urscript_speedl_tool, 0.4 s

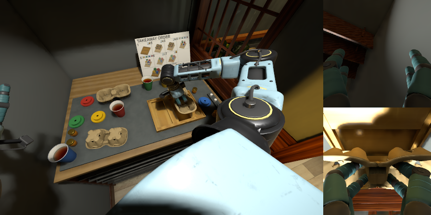R 113 522 438, 39 91 14, -32 -1 95, 38, tips 19 -26 131, 19 28 131, -19 24 131, -19 -23 130. L -453 219 178, -44 -21 87, -83 46 -31, 112, tips 19 66 131, 19 -66 131, -19 -66 131, -19 66 131. Base. Head -43 54. Camera 1481, 0 81 59, 100 0 0

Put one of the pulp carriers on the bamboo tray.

speedl(in_tool([0.008, 0.000, 0.023, 0.00, 0.01, 0.00]), a=5) # right
rq_move(202) # right
set_thumb([0.000, 0.000, 0.000]) # right
set_index([0.000, 0.000, 0.000]) # right
set_middle([0.000, 0.000, 0.000]) # right
set_ring([0.000, 0.000, 0.000]) # right
speedl(in_tool([0.000, 0.000, 0.000, 0.00, 0.00, 0.00]), a=5) # left
rq_move(0) # left
set_thumb([0.000, 0.000, 0.000]) # left
set_index([0.000, 0.000, 0.000]) # left
set_middle([0.000, 0.000, 0.000]) # left
set_ring([0.000, 0.000, 0.000]) # left
set_base([0.000, 0.000, 0.000])
set_head([0.00, 0.00])
